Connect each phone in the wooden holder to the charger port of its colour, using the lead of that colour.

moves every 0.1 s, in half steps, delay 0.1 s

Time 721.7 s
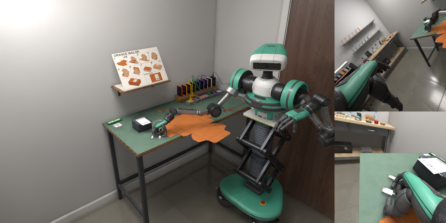C524 R476728634499591459400499501015t517525606i517568607m507543574r490540566l479540559e582694676 L648657527473596497595527513096t515512623i521394624m504394625r487393622l472396602e726686551

Rt500507499i501493498
Rt500507499m500500497r500500497
Rt499499501i499503502m500500502r500500502l500500502
Ri499505502r500500502l500500502
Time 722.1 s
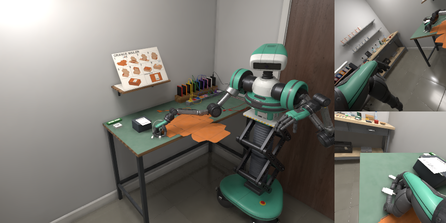C524 R476728634499591459400499501006t518531605i518561606m507543571r490540563l479540557e582694676 L648657527473596497595527513096t515512623i521394624m504394625r487393622l472396602e726686551

Rt499496502
R500500500t499496502r500500502l500500501
Rt499496503i499503502m500500501
R500502500t499496502
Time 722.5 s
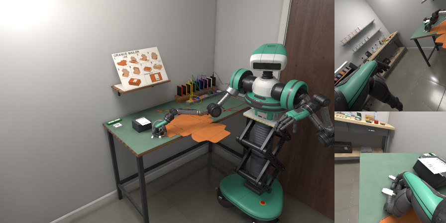C524 R476728634499591460400499501011t518529606i517566607m507543574r490540566l479540559e582694676 L648657527473596497595527513096t515512623i521394624m504394625r487393622l472396602e726686551

Rt499496502i500501500
hold
Rt500502501i501496500
R500506500t500503500
R500508500t500504500i500495500
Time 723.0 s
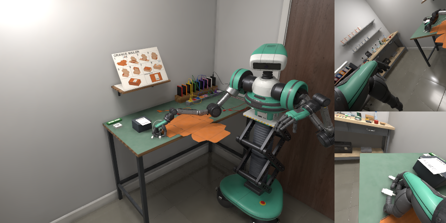C524 R476728634499591459400499501011t517528607i518565608m507543574r490540566l479540559e582694676 L648657527473596497595527513096t515512623i521394624m504394625r487393622l472396602e726686551

R500508500t500504500i500495500
Ri500495500
Ri501495500
Rt500504500i501495500
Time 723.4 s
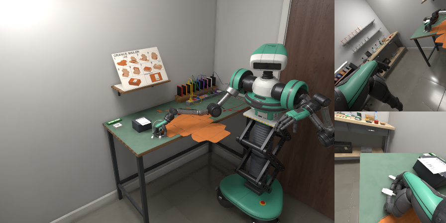C524 R476728634499591459400499501006t518530607i518559608m507543574r490540566l479540559e582694676 L648657527473596497595528513096t515512623i521394624m504394625r487393622l472396602e726686551

Rt500502499i501498499r500501499
Rt500504498i501496497m500500497r500500498l500500498
R498502499t500507497i501494496r500500497
R498500499t500506497m500500497r500500497l501500497
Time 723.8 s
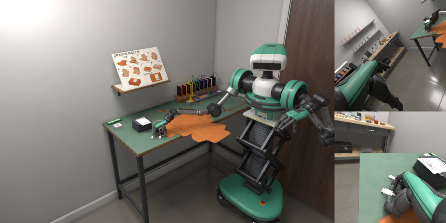C524 R476728634499591460400499501004t519532606i519559608m507543572r490540564l478540558e582694676 L648657527473596497595527513096t515512623i521394624m504394625r487393622l472396602e726686551

Rt500507497i501492496m500500497r500500497
Rm500500497r500500497l501501498
Rm500500497r500500497l500500498
Rt500503498i501495498m500500499r500500499l500500499
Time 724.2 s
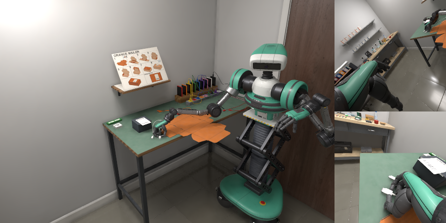C524 R476728634499591460400499501004t519532607i518559608m507544569r490540561l479540555e582694676 L648657527473596497595527513096t515512623i521394624m504394625r487393622l472396602e726686551

Rt500500499i500499500m500500502r500500501l500499501
Rt500499500i500501500
Rt500498500i500502500
Rt500497500i500503500r500500501
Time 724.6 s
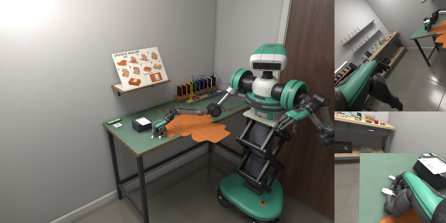C524 R476728634499591460400499501005t519531607i518560608m507543570r491540562l479539556e582694676 L648657527473596497595527513096t515512623i521394624m504394625r487393622l472396602e726686551

Rt500497501i500503500
Rt499492502i499510500m500500501r500500502l500500501
Rt498491502i498510500m500500502l500500502
Rt498491501i499506500m500500503r500500502
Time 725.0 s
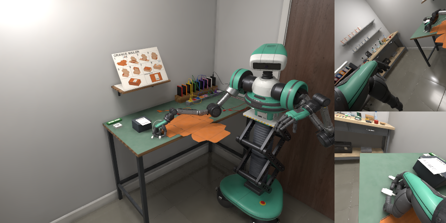C524 R476728634499591459400499501015t519525607i518568608m507543571r491540564l479539557e582694676 L647657527473596497595527513096t515512623i521394624m504394625r487393622l472396602e726686551

Rt497494499i499501500l500500502
Rr499500502
Rt498498499i500499500
Rt499503500l500500501
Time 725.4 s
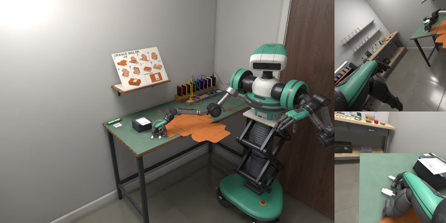C524 R476728634499591460400499501021t516520606i517570608m507543574r490540566l478539559e582694676 L648657527473596497595527513096t515512623i521394624m504394625r487393622l472396602e726686551

R502504501t500503500
R502502501t500504500
R500494503t500502500i500497499r500501500
R500482507t500504499i501495498m500500498r500501498l501500498
R500472517t500506498i501493497m500500497r500500497
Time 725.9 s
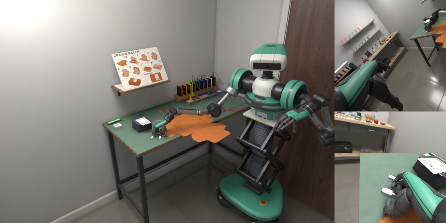C524 R476727634499592460400500501017t517524606i517568608m507543574r490540566l478539560e582694676 L647657527473596497595527513096t515512623i521394624m504394625r487393622l472396602e726686551

R500470527t501501500i500502500m499500501r500500501l501500500
R500476537t500499501r500500502
R500480537498498499500i499505502
R500488527m500500501l500500501
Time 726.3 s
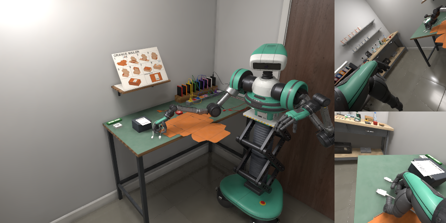C524 R476722640499591460400499501015t517526606i517568607m506543574r490540566l479539559e582694679 L648657527473596497595527513096t515512623i521394624m504394625r487393622l472396602e726686551

R500494517
hold
hold
hold
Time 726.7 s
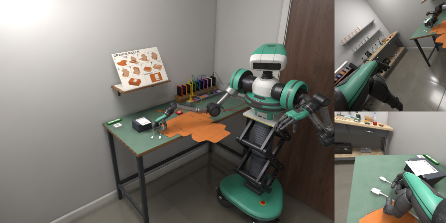C524 R476721643500591459400500500016t517525606i517569608m506543574r490540566l479539560e582694680 L647657527473596497595527513096t515512623i521394624m504394625r487393622l472396602e726686551

R500500477
R500504457
R500512453
R500520460502500501500
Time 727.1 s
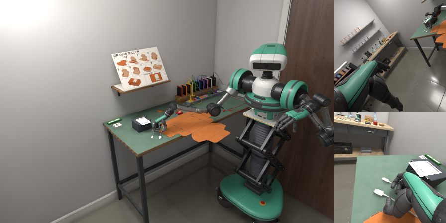C524 R476721638500591459400500500016t517525606i517569608m506543574r490540566l479539560e581693677 L647657527473596497595527513096t515512623i521394624m504394625r487393622l472396602e726686551

R500526477
R500526493
R502522501
R502514501
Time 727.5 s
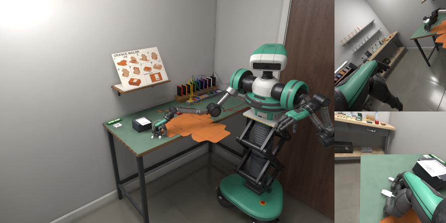C524 R476727634500591460400500500016t517525606i517569608m506543574r490540566l479539560e582694676 L647657527473596497595527513096t515512623i521394624m504394625r487393622l472396602e726686551

R500508500
hold
hold
hold
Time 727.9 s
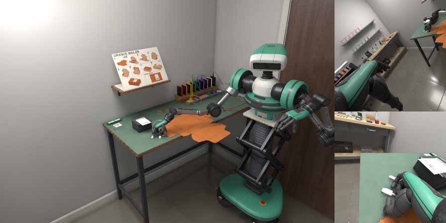C524 R476728634500591460400500500016t517525606i517569608m506543574r490540566l479539560e582694676 L648657527473596497595527513096t515512623i521394624m504394625r487393622l472396602e726686551

R500502500t500501500i500499500
R500504500t501504500i501496499m500500499r500500498l500500499
R500506500t501506499i501494498m500500497r500500497l501500497
Rt501508498i501493497
Rm500500497r500500497l501501497
Rt500505499i501496499m500500497r500500497l501500497
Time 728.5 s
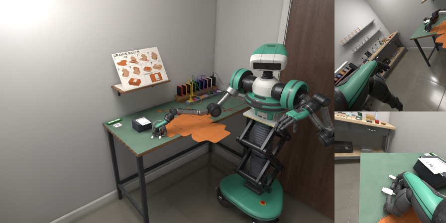C524 R476728634500591460400500500006t518531604i518562605m506543571r490540563l479539557e582694676 L648657527473596497595527513096t515512623i521394624m504394625r487393622l472396602e726686551

Rm500500497
Rt500504500i500497500m500500497r500500497l500500498
R500500500t500505499i500496499m500500497l500500498
R500502500t500505499m500500497r500501497l500500498
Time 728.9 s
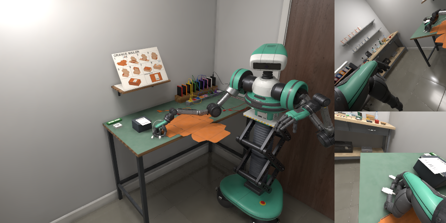C524 R476728634500591460400500500004t518533605i518561606m506543567r490540560l479540554e582694676 L648657527473596497595527513096t515512623i521394624m504394625r487393622l472396602e726686551

R500504500i501495499m500500497r500501497l500501498
Rm500500497
Rt500505498m500501498r500501498l500501499
Ri501494498r500501499l500501499
Rt500506498m500502499
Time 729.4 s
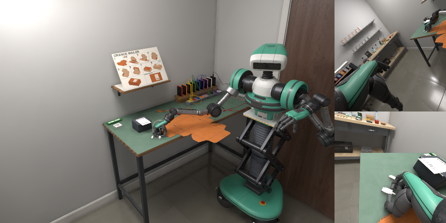C524 R476728634499591460400499500004t518533605i519561607m506545563r490542556l478541551e582694676 L648657527473596497595527513096t515512623i521394624m504394625r487393622l472396602e726686551

Rr499502499l500501499
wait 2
R500498500
R500488500
R491482498500502500500t500505498
R481480498500506500500t500503499i500496498
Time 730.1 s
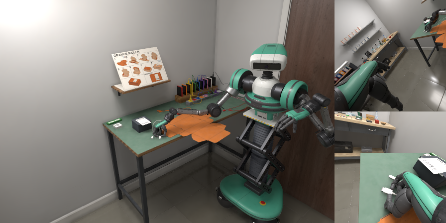C524 R476727634500591460400500500004t518534606i518561607m506545563r489543556l478542551e581693676 L647657527473596497595527513096t515512623i521394624m504394625r487393622l472396602e726686551

R470486497500508500500t500502500i500497499m500499501r500500501l501500501
R460492497500510500500m500499502
R455498496500512500500t500502499r500499502l501499502
R455500496500514500500t500503498
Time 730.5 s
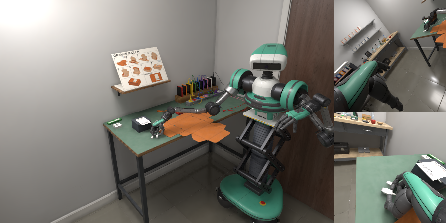C524 R469725633497592460400500506004t518533606i518561607m506545564r490543557l478542552e575686674 L648657527473596497595527513096t515512623i521394624m504394625r487393622l472396602e726686551

R465500496500510500500t500504498i501496498
R478502499500506500500t500505498i501495497m500500499r500501499l500500499
R490502500r500501498
Rt500502499i500497498
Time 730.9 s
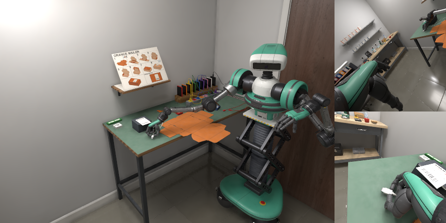C524 R462725633495591460401501513004t518533606i518561607m506544564r490542557l478541552e571679672 L647657527473596497595527513096t515512623i521394624m504394625r487393622l472396602e726686551

Rm500500501r500499500
Rr500499501l501500501
Rt500502500i500498499m500500502
R500502500t500501500m500500502r500500502l501500502
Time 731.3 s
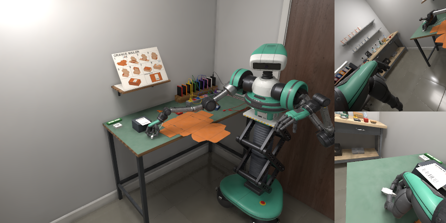C524 R462725633495591460401500513004t518533606i518561607m506544565r490542557l479541552e571679672 L647657527473596497595527513096t515512623i521394624m504394625r487393622l472396602e726686551

R500504500r500500502l500499502
R500506500496502502500m500500502
R499506502492502501500r500500501
R502508501489500502500i500499500r500500501l501500501
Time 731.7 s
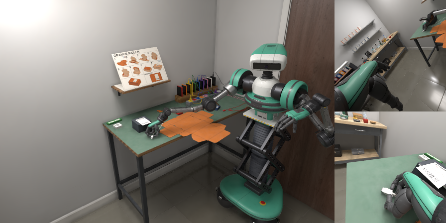C524 R462726633494590457401500514004t518533606i518561607m506544567r490542559l478540554e571680672 L648657527473596497595527513096t515512623i521394624m504394625r487393622l472396602e726686551

R502508501489500502500t500501500m500499502r500499502
R500508500490500503500l501500502
R500506500492500501500m500500502r500499502
R500504500t499500500m500500502
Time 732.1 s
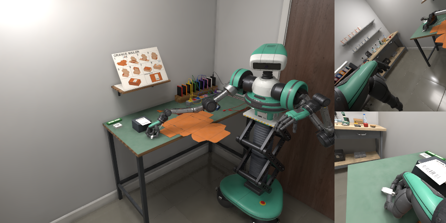C524 R462727632493587451401499514004t518533606i518561607m506543569r490541562l479540556e572682673 L648657527473596497595527513096t515512623i521394624m504394625r487393622l472396602e726686551

Rt500501500m500500502r500500501l500500501
Rr500500501
Rt500501500
Ri500499500m500500501r500500501l500499501
R500500500t500503498i500497499
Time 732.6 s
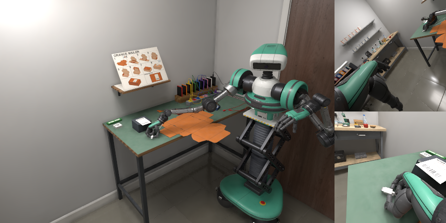C524 R462727632493587450401500514004t518532606i518561607m506543570r490541563l479540557e572682673 L648657527473596497595527513096t515512623i521394624m504394625r487393622l472396602e726686551

Rt500504498i501496499m500501498r500501498l500500498
R500498500m500500497r500500497l501501498
Rt500504499m500500497l501501498
R500496500m500500497r500500497l501501498
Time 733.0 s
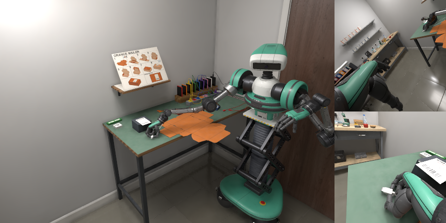C524 R462727632493587451401500514003t518533606i519560608m506543568r490541561l479540555e572682673 L647657527473596497595527513096t515512623i521394624m504394625r487393622l472396602e726686551

R500494500m500500497l500500498
R500492500r500501497l500500498
R500492500i500496498m500501498l500501498
R500488500
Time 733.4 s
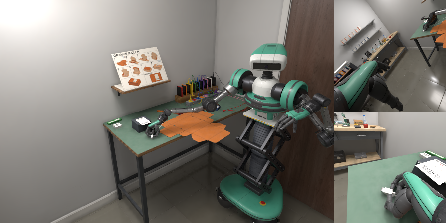C524 R462726632493587450401500514003t517533606i518560608m506544565r490542558l479540553e572682673 L647657527473596497595527513096t515512623i521394624m504394625r487393622l472396602e726686551

R500482500
R500478500r499501499
R502478501
R502484501
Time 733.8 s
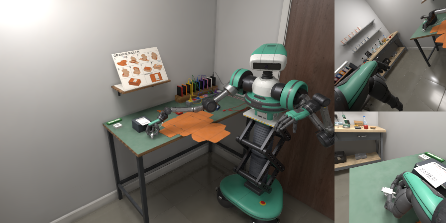C524 R462722632493587450401500514004t517533606i518560607m506545564r490542557l479541552e572682673 L647657527473596497595527513096t515512623i521394624m504394625r487393622l472396602e726686551

R500492500
hold
hold
R506488499
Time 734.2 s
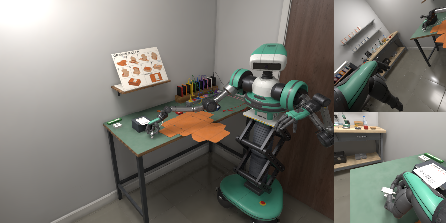C524 R462721632493587450401500514004t517533606i518560607m506545564r490542557l478541552e572682673 L647657527473596497595527513096t515512623i521394624m504394625r487393622l472396602e726686551

R513476500t501506498i501495498m500500499l500500499
R518464499
R522456497r500501499
R521440496504500505500
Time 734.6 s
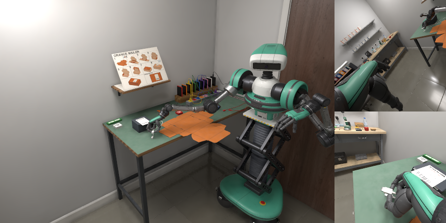C524 R466714632493587450401500514003t518534606i518560608m506545564r490543556l478541551e575685673 L647657527473596497595527513096t515512623i521394624m504394625r487393622l472396602e726686551

R518424496508498513500t500507497i501494497
R515402496511496518500t500508496i501492496
R512386497515494524500t501509495i502491495m500501499
R510378497518494526500t501510495i502490495
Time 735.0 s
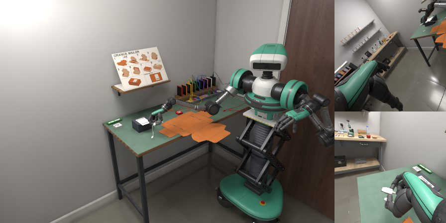C524 R468695631482589457402486511003t517534606i518560607m506545563r490543556l478541551e577687672 L647657527473596497595527513096t515512623i521394624m504394625r487393622l472396602e726686551

R510378497518494526500t502511494i502489494
R510376497517494528500t501510495i501490495
R510376497517496528500t501506498i501494498
R512378497517496528500t501504498i501495498
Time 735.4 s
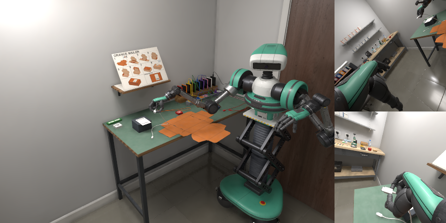C524 R470669631466588468406465504003t517535606i518560607m506546563r490543556l478541551e574683672 L647657527473596497595527513096t515512623i521394624m504394625r487393622l472396602e726686551

R515376496518496529500
R518378496518498529500
R521378496517498530500
R522380494517498530500
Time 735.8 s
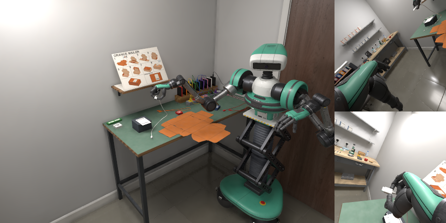C524 R473643631448583478416446497004t518534606i518560608m506546563r490543556l478541551e570677671 L647657527473596497595527513096t515512623i521394624m504394625r487393622l472396602e726686551

R524382495518500529500
R524382495518500529500
R525382494517500530500
R528382493518502533500
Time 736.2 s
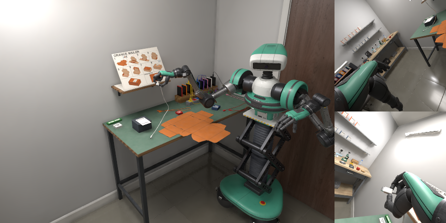C524 R477617630431572489429430488004t518534606i518560608m506546563r490543556l478541551e565668670 L647657527473596497595527513096t515512623i521394624m504394625r487393622l472396602e726686551

R534384495519502534500t500506498i501494497
R543388492521504538500t500505498i501495497
R551394488522506544500t500506498i501494497
R554402488522508547500t500507497i501493497
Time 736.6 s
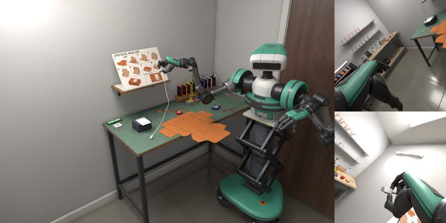C524 R485593628414550501451416478004t518534606i518560607m506546563r490543556l478541551e563661669 L647657527473596497595527513096t515512623i521394624m504394625r487393622l472396602e726686551

R551410488522506544500t500506498i501495498
R540432493518506533500t500507497i501493497
R526456495512504521500t501505498i501495498
R511480498504502511500
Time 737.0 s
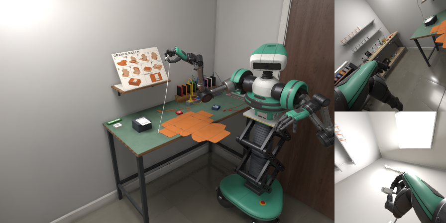C524 R493577627404527510471410468004t517534606i518560607m506546563r490543556l478541551e562658670 L648657527473596497595527513096t515512623i521394624m504394625r487393622l472396602e726686551

R503492500502500504500
hold
hold
hold
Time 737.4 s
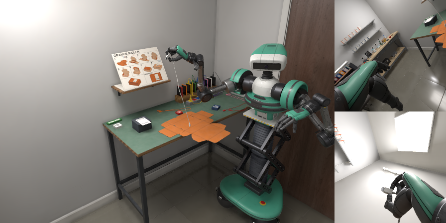C524 R494576627404525510473409467004t518534606i518560608m506546563r490543556l478541551e562658671 L647657527473596497595527513096t515512623i521394624m504394625r487393622l472396602e726686551

hold
hold
hold
hold
